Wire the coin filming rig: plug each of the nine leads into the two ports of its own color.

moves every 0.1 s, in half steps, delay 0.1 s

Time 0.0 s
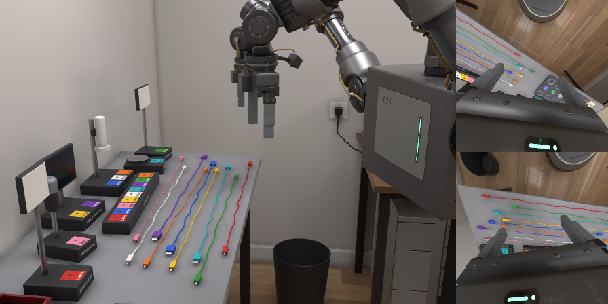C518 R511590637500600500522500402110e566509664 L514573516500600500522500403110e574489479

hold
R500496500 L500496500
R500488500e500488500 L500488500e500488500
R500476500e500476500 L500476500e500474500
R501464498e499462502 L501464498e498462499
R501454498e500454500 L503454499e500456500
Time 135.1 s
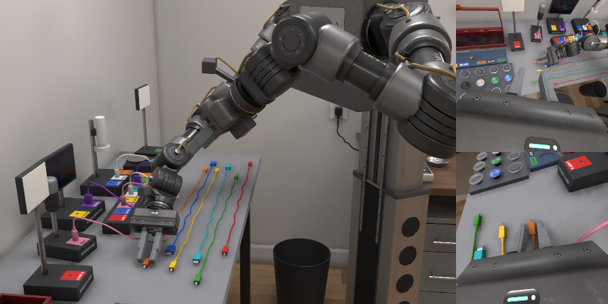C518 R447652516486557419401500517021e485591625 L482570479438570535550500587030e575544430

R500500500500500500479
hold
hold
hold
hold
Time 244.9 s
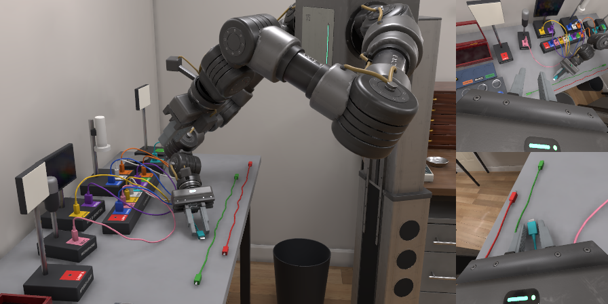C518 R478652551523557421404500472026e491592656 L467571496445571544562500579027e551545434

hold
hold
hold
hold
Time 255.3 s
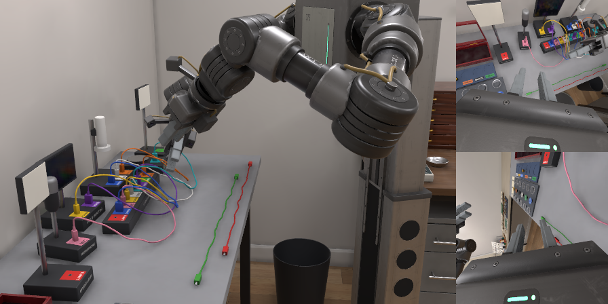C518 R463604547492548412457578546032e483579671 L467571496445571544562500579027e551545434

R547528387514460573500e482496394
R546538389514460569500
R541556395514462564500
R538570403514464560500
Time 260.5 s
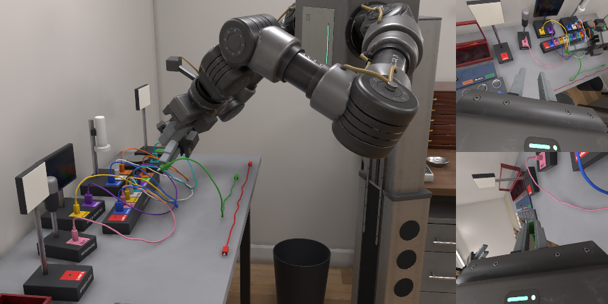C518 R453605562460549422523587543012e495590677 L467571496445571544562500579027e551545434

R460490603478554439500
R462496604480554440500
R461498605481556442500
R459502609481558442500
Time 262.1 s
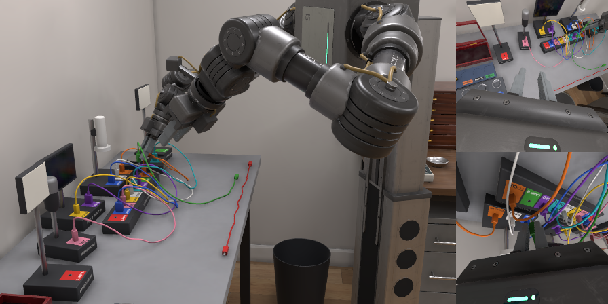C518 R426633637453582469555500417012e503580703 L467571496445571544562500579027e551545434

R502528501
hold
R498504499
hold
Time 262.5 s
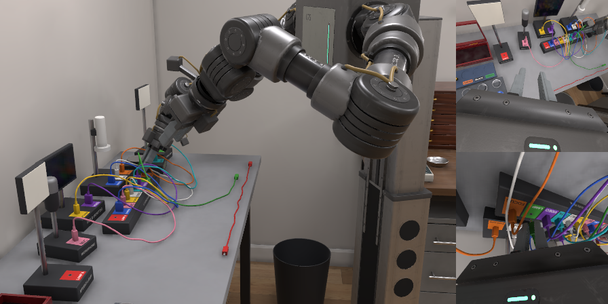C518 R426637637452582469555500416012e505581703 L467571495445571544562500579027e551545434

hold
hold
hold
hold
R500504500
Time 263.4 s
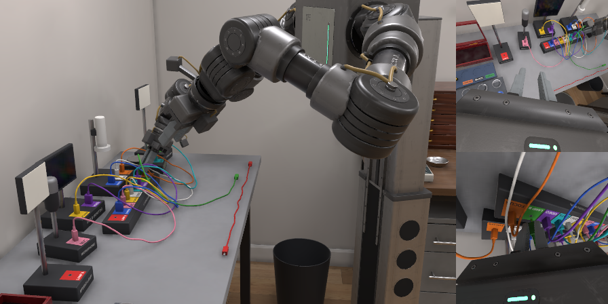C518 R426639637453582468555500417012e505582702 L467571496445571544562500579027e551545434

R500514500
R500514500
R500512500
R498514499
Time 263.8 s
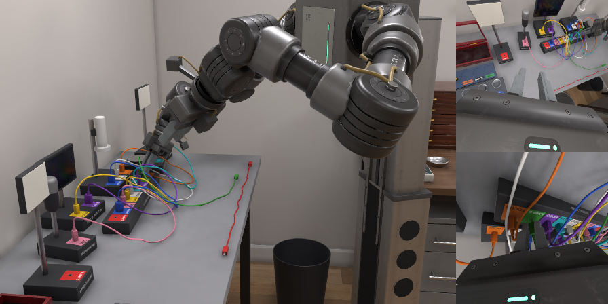C518 R427641637452582468555500417012e506582702 L467571496445571544562500579027e551545434

R498516499
R498520499
R500522500
R500526500
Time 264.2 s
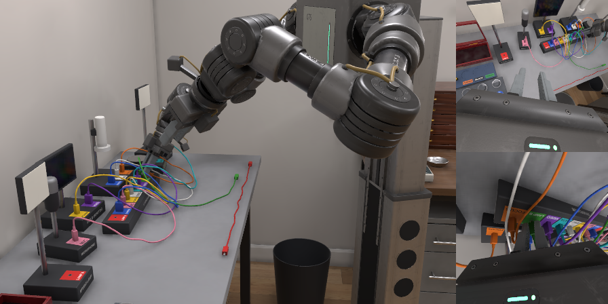C518 R427642637452581468555500417012e506583702 L467571496444571544562500579027e551545434

R500530500
R498530499
R500532500
R500536500
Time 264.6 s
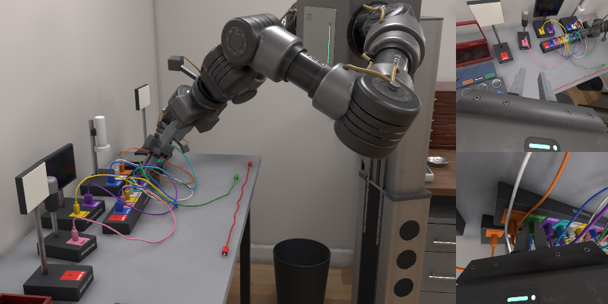C518 R427643637451581468555500417012e507584702 L468571495444571544562500579027e551545434

R500542500
R496506500502500496500
hold
hold
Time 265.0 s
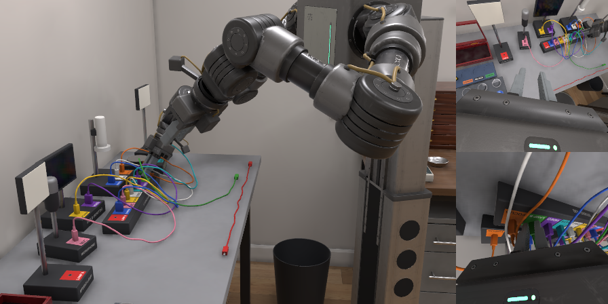C518 R427643637451581468555500417012e507584702 L467571495445571544562500579027e552545434

hold
hold
R496506498500500500500
R498502499
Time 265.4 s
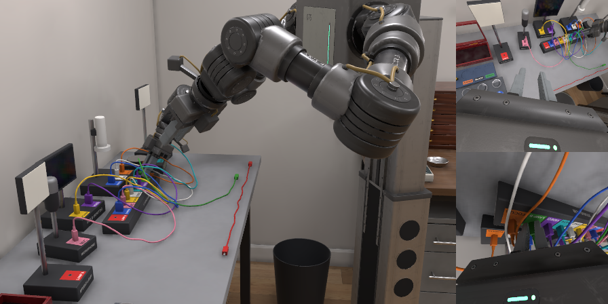C518 R427643637452581468555500417012e506584702 L467571495444571544562500579027e551545434

hold
hold
hold
R500500500
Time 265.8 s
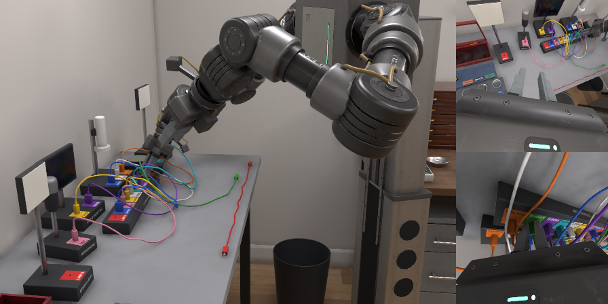C518 R427643637452582468555500417012e507584702 L467571496445571544562500579027e551545434

hold
hold
hold
R500500500500500500510
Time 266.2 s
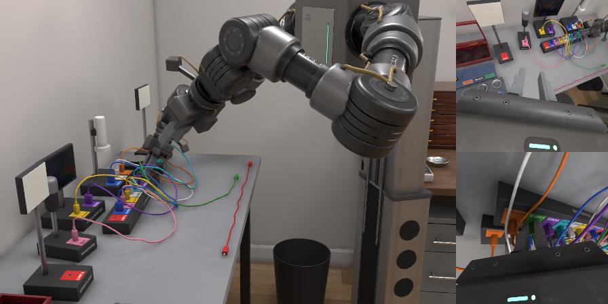C518 R427643637452582468555500417012e507584702 L467571496445571544562500579027e551545434

R500500500500500500508
hold
hold
R501498503
R508488506501500498500
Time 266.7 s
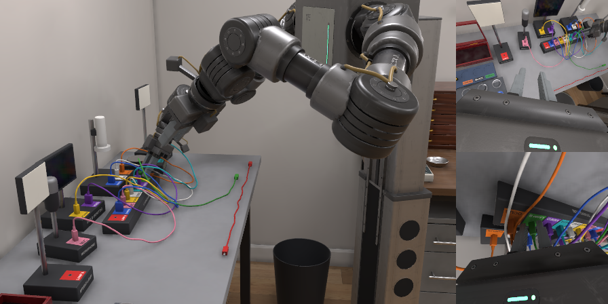C518 R427643637452582468555500417020e507584702 L467571495445571544562500579027e551545434

R516472512
R532444522
R543422530497500501500
R546406533494500508500
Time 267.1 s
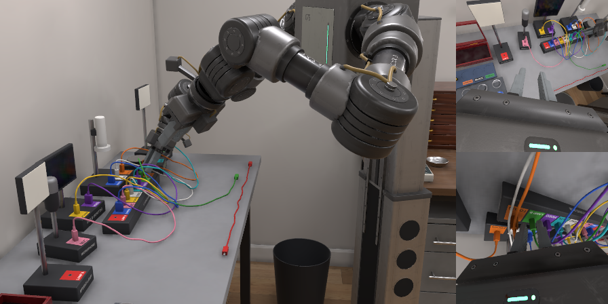C518 R431635640452582468555500417020e509579709 L467571496445571544562500579027e551545434

R545402530489498515500
R541400526486498520500
R533404520486500520500
R523418513488500516500
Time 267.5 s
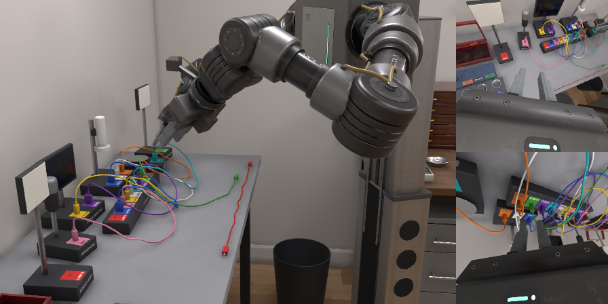C518 R440616646444574462555500417020e518568722 L467571496445571544562500579027e551545434

R513438506493500510500
R505466503496498505500
hold
hold
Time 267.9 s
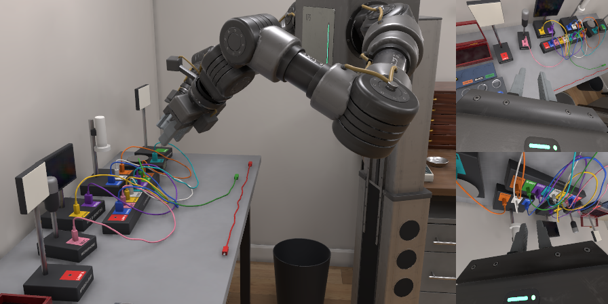C518 R442605647440569459556500417020e520563726 L467571496445571544562500579027e551545434

hold
hold
B500500497
B500500490
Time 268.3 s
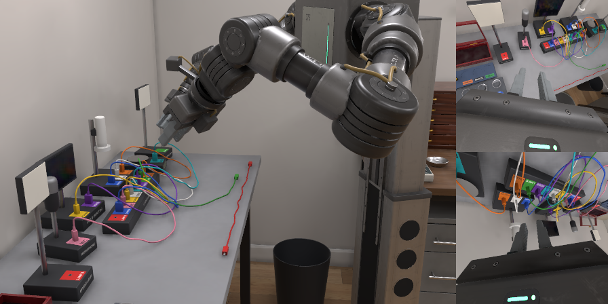C518 R442605647440568459556499417020e521563726 L467571496445571544562500579027e551545434

B500500480
B500500470
R501502503500502500500 L498500504 B500500461
R503500504 B500500453
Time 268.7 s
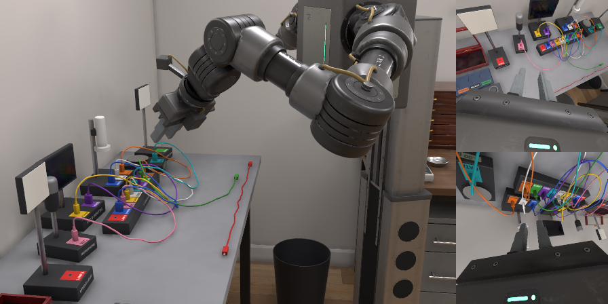C518 R447605659437568464548499413020e532563731 L460571506448571548568500573027e539545437

L498500504 B500500445
R501500503 B500500437
B500500431
R501500503 B500500425
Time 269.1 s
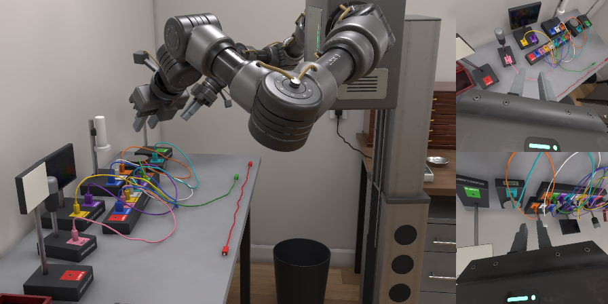C518 R460605680432569475534499406020e551563737 L448571527456571556579500562027e520545445

B500500423
B500500420
L502500501 B500500419
B500500418
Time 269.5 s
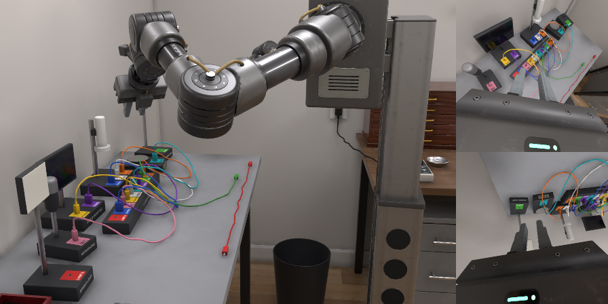C518 R489605710427569493508499400020e596563741 L437571565472571565592500539027e481545470

B500500418
B500500421
B500500423
B500500428
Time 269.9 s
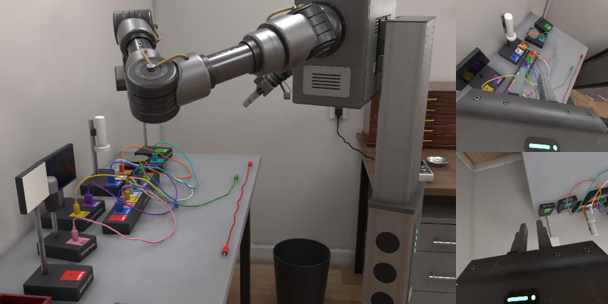C518 R520605729428569511485499401020e631563735 L436571601489571570599500516027e457545498

B500500433
B500500441
L499498497 B500500449
R498500499 B500500457
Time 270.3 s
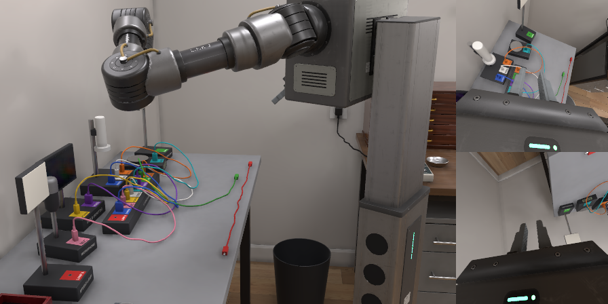C518 R544605738431568522469499405020e652563727 L440571625500571571600500500027e445545518

B500500465
L499500497 B500500475
R498500499 B500500485
R496500498 L498500495
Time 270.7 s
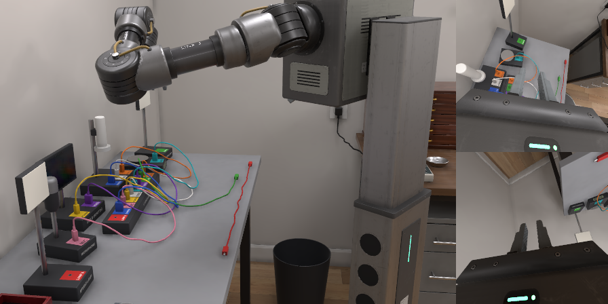C518 R559606742433568529460499409020e668563718 L445571639507571570600500490027e438545535

hold
hold
hold
hold
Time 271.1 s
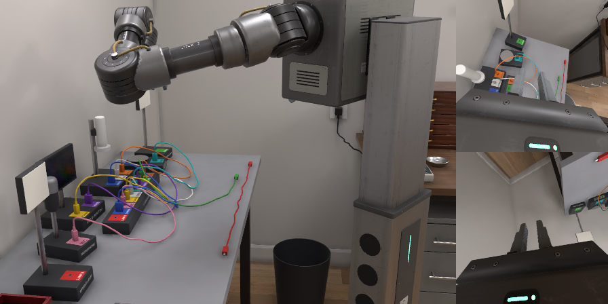C518 R558605741433568529460499409020e668563718 L444571639507571570600500490027e438545534

R500498500502498501500
R496490498510488498500
R493480497522474495500
R487466494541456493500
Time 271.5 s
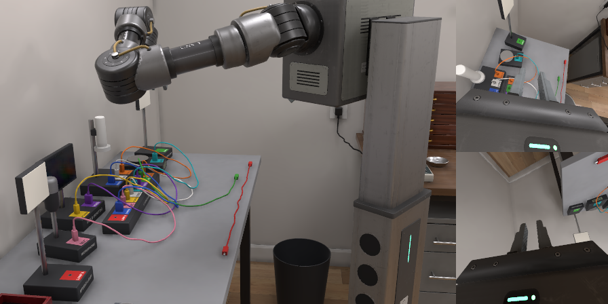C518 R558604741432568528464504407020e668563718 L444571639507571570600500490027e438545534

R484460492555440491500
R482456491564432491500
R483460494566434492500 L504502500500500500505
R484462492569434491500 L519512502
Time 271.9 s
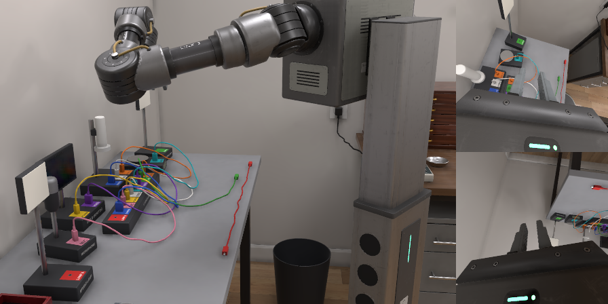C518 R554596740424561524509546412020e669559719 L445571639507571570600500490027e438545534

R484466492571436490500 L539526506503500499500
R486464493574436489500 L569548513504500500500
R486468493572436488500 L592564515506502501500
R486470491572436488500 L606572519507502499500
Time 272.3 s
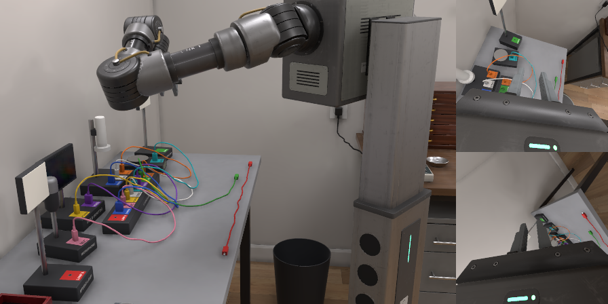C518 R552590738420557519542575449020e669558720 L454578641507569572600500490032e439548534

R486470493572438488500 L609572519507502499500
R486470493573438486500 L609572519507502499500
R485472490573436486500 L607572518510502498500
R485474490571436485500 L602574518510500498500
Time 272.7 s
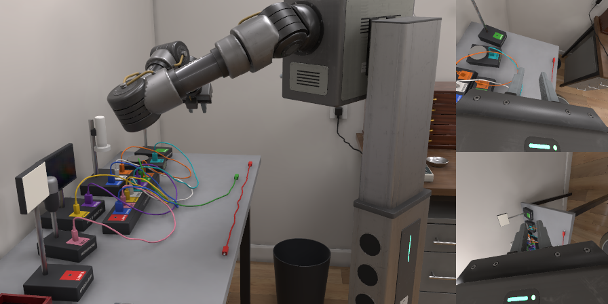C518 R549584737419557512558581512020e667555723 L476593644508566575599500489032e443562539

R485472490571436485500 L600578519509500500500
R483472490569436484500 L587590522509502500500
R482472487568434484500 L569604522507502499500
R479472488567434485500 L547616522507500499500
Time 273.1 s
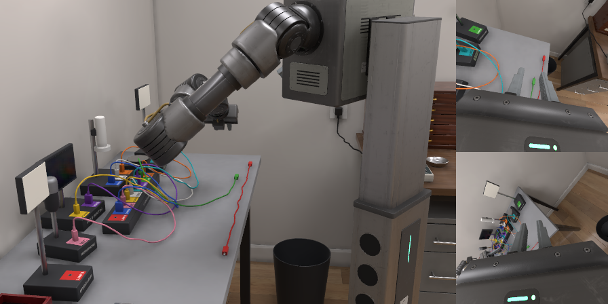C518 R545578735422562504543549576020e658552728 L496612649510561579599500488032e463590539

R477472487564434486500 L532618522507500499500
R477476487557436487500 L519616520506500501500
R477478487548444487500e450466527 L509600518
R480484491536458490500e461466521 L502576514
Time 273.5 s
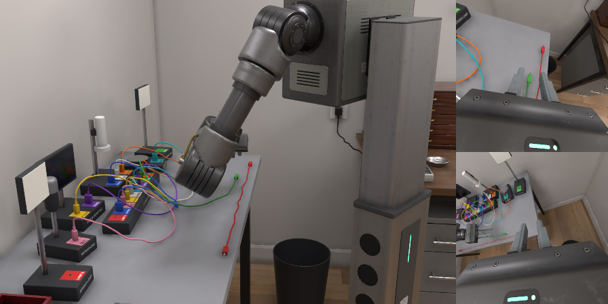C518 R541573732427569497506511599020e647548734 L501634653510558581599500488032e483604534

R484488492524472496500e473470514 L499550511
R492496494512484497500e488484507 L500526504
L500508500
hold
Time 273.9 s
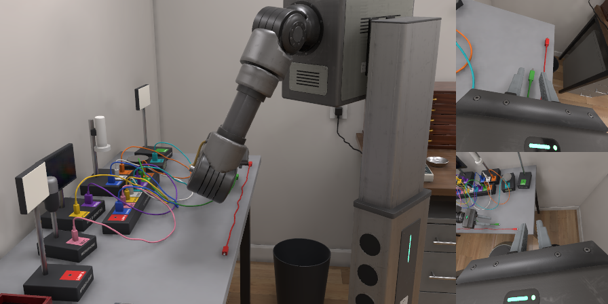C518 R539571731430571495493499600020e643544736 L501642654510558581599500488032e487606534

hold
hold
hold
L504508506500502500489
R500498500 L507518512
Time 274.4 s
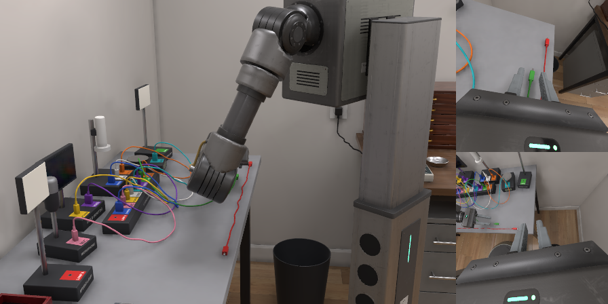C518 R539571731430571495493500600020e644544736 L501642655510558581599500487029e487606534

L509528518501504498500
L508534520501504498500
L506534516
L505532513
